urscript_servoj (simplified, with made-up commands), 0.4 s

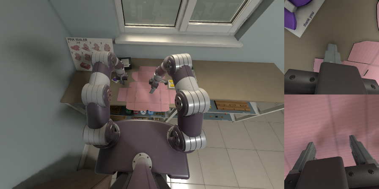R joints -11 41 28 81 25 29 -100, 488 -56 29, 1 21 -98, 100 0 1, 80. L joints 2 52 17 76 0 36 -2, 537 204 24, 1 0 -100, 0 -100 0, 0. Torso joints 658. Base. Camera 10 4 756, 49 2 -87, 5 -100 0
right: servoj([-0.1978, 0.7224, 0.4829, 1.4087, 0.4317, 0.5128, -1.7458])
right: rq_move(38)
left: servoj([0.0333, 0.8998, 0.2887, 1.3204, 0.0044, 0.6209, -0.0336])
left: rq_move(255)
set_torso([0.658])
set_base([0.000, 0.000, 0.0000])

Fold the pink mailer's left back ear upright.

right: servoj([-0.1989, 0.7287, 0.4864, 1.4049, 0.4362, 0.5074, -1.7500])
set_base([0.000, 0.000, 0.0005])
